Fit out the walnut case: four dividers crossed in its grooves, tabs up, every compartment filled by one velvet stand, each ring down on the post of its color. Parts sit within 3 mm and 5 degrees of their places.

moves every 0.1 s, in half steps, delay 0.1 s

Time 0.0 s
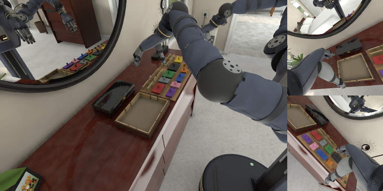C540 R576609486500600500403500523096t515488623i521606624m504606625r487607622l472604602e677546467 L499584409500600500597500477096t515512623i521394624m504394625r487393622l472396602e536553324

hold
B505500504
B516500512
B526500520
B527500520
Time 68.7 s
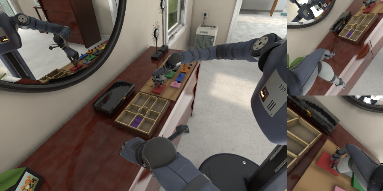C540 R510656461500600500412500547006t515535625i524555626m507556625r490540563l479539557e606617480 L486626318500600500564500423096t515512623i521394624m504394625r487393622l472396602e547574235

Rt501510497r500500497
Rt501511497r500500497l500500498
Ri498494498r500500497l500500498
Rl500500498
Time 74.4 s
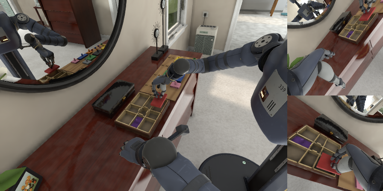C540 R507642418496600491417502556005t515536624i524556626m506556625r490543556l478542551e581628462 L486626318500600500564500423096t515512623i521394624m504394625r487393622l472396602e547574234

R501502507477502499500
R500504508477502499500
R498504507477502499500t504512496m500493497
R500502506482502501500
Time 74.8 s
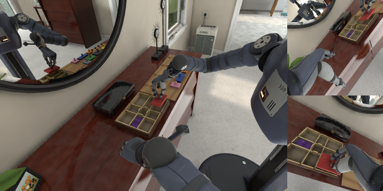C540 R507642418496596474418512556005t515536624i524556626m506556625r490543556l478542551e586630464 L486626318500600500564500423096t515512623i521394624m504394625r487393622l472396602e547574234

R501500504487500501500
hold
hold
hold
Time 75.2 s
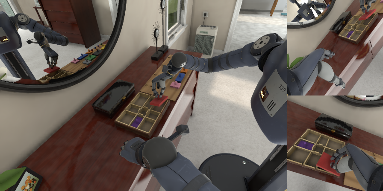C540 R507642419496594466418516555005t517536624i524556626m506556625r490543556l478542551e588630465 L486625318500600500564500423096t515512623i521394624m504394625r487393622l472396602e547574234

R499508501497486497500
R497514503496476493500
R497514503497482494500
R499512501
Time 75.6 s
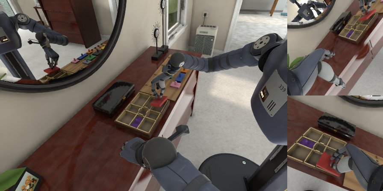C540 R507644419503593465414520546005t517536624i524556626m506556625r490543556l478542551e588630466 L486625318500600500564500423096t515512623i521394624m504394625r487393622l472396602e547574235

R500514500500498500500
R501514499
R504512502
R508510503
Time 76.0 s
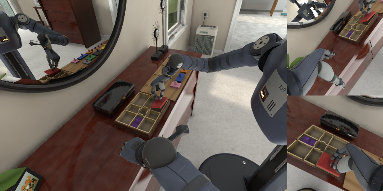C540 R507647419504593464413520544005t517536624i524556626m506556625r490543556l478542551e590630466 L486626318500600500564500423096t515512623i521394624m504394625r487393622l472396602e547574235

R503510503502500496500t501512496
R497514500500500492500
R493522498500500492500
R494528500500500492500
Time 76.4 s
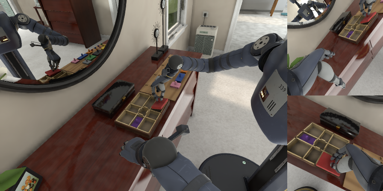C540 R507650419507593465414523545005t517536624i524557626m506555625r490543556l478542551e589631465 L486626318500600500564500423096t515512623i521394624m504394625r487393622l472396602e547574234

R497526503
R501520504
R503514503t499510497i498490497
hold
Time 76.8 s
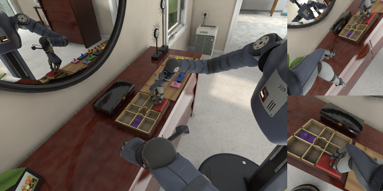C540 R506654419509593464414526544004t518538624i525559627m506555625r490543556l478542551e589632464 L486626318500600500564500423096t515512623i521394624m504394625r487393622l472396602e547574234

R504506502
Rt498508498i496487496
Rt499506498i497490497m500496498
Rt500502499i499497499m500499499
R504504502t500499500i500501500m500501500
R504502502t500498500i500502500m500502500
R503498503t499499500i500500499m500501500
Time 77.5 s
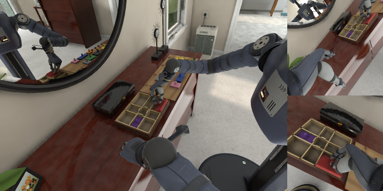C540 R507654419510593465414526545006t519538624i526561627m506556625r490543556l478542551e589632464 L486626318500600500564500423096t515512623i521394624m504394625r487393622l472396602e547574235

R503484503t499498500i500500499m500501500
R507468510503500500500t499493500i500507499m500507500r500499501l500499501
R522460529507500502500t498493501i499507499m500507500r500500503l500499504
R538464552511500503500i498504498m500507500r500499504l500499503e535470544
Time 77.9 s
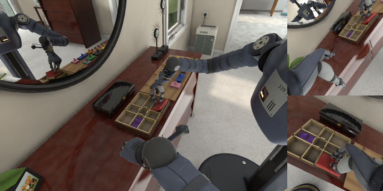C540 R508650421510594466414525545016t518533624i526566626m506561625r490543557l478541552e589629466 L486626318500600500564500423096t515512623i521394624m504394625r487393622l472396602e547574235

R553480574515500505500t498498500i497500498m500503500r500498507l501499505
R561494585518498505500t499499500i497498499m500501500l501499504
R564500591520498506500t499499500i498497500r500500503l501499504
R564504591520498506500i500497500r500500502l500500502
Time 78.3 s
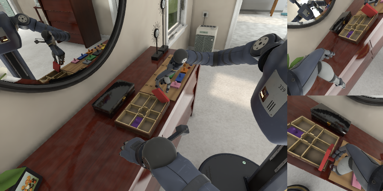C540 R519646438506597478413516547022t516530624i523568625m506566625r490541564l479539558e606621478 L486625318500600500564500423096t515512623i521394624m504394625r487393622l472396602e547574235

R562504590520498506500i501498500
R561504588518500505500l500500501
R555504580517500503500i500499501r500499501
R547504565515498505500
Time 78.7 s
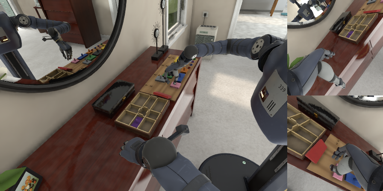C540 R532647458502600492413505548021t515529624i524565625m506566625r490541565l478539559e628602487 L486625318500600500564500423096t515512623i521394624m504394625r487393622l472396602e547574235

R534502545511498503500
R522500529507500502500
R511500515503500500500
hold
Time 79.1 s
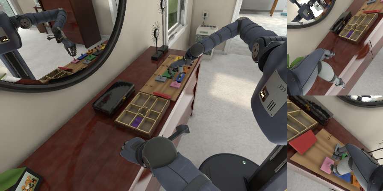C540 R539648467499600500412500548021t515529624i523564626m506566625r490540566l478539560e632578489 L486626318500600500564500423096t515512623i521394624m504394625r487393622l472396602e547574235

hold
hold
hold
R499520501
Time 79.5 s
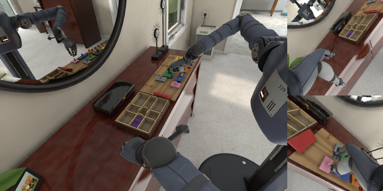C540 R539648467500600499412500547021t515529624i523564626m506566625r490540566l478539560e632578489 L486625318500600500564500423096t515512623i521394624m504394625r487393622l472396602e547574234

R497538500503502500500
R499542501
R499534501
R500520500
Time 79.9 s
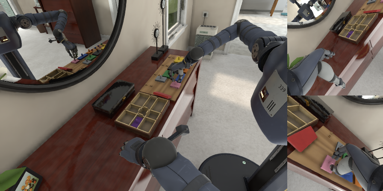C540 R539655468500600500412500548021t515529624i523564626m506566625r490540566l478539560e632590489 L486625318500600500564500423096t515512623i521394624m504394625r487393622l472396602e547574235

hold
hold
Rt500504500i500495500m500496500
Ri500494500
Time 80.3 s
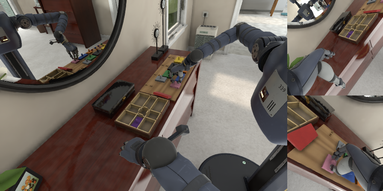C540 R539657467500600500412500548021t515529624i523564626m506565625r490540566l478539560e633591489 L486626318500600500564500423096t515512623i521394624m504394625r487393622l472396602e547574235

Rt500504500i500494499m500496500
Rt500504500i500494499m500495500
Rt500504500i500494500
Rt500499500i500501500m500495500
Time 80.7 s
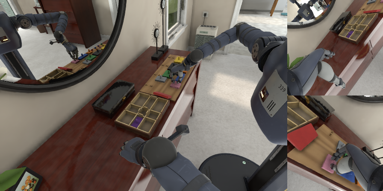C540 R539657467500600500412500548010t515533625i524557626m506559625r490540566l478539560e633591489 L486626318500600500564500423096t515512623i521394624m504394625r487393622l472396602e547574235

Rm500495500
Ri500501499m500495500
Rt500502500i500499500m501500500
Rt500508498i500497499m500499498r500500499l500500499
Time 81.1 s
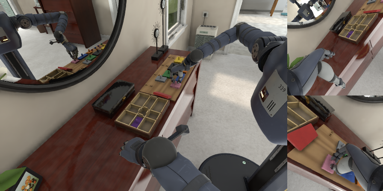C540 R539657467500600500412500548010t515532625i524558625m506554626r490540566l478539560e633591489 L486626318500600500564500423096t515512623i521394624m504394625r487393622l472396602e547574235

Rm500499499r500500497l501500497
Ri499497499m500498499
Rt500506498i499496499m500497498r500500497l501500497
Rt500507498m500496498r500500497
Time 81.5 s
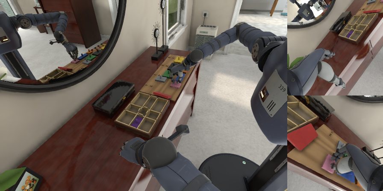C540 R539657467500600500412500548007t515534624i524557625m506556625r490540563l479539557e633591489 L486626318500600500564500423096t515512623i521394624m504394625r487393622l472396602e547574235

Rr500500497l500500498
R500498500t501507498r500500497l500500498
R500488500l500501498
R500474500
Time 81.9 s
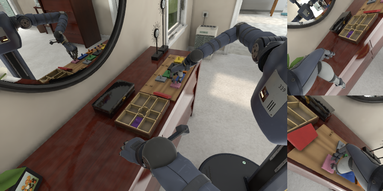C540 R539656467500600500412500548007t515534624i524557625m507555625r490540560l479539554e632590489 L486626318500600500564500423096t515512623i521394624m504394625r487393622l472396602e547574235

R497456494r500501498l500501498
R492444486
R480452467501500499500e476576492
R466466447503500497500r499501499l500501499e447634481
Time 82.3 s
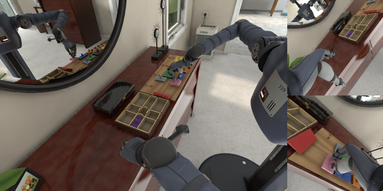C540 R537647465500600501412499548007t516534624i524557625m507555625r490541557l479541552e631593489 L486625318500600500564500423096t515512623i521394624m504394625r487393622l472396602e547574235

R456482429503500497500t500508498
R449494416504500496500t500509497i499495498r500501499e391612460
R445500406t501510497m499496498r500502499e380586451
R444500405506500497500t501509498e380568442
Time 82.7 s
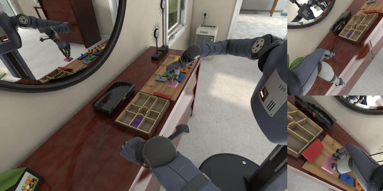C540 R528643449502600503412500548006t515535624i524557625m507555625r490542556l478542551e609618480 L486625318500600500564500423096t515512623i521394624m504394625r487393622l472396602e547574235

R445502406506500497500t501507498i499496499m500497499e385554435
R445502406506498497500
R446504408
R446504408503500497500t500507498
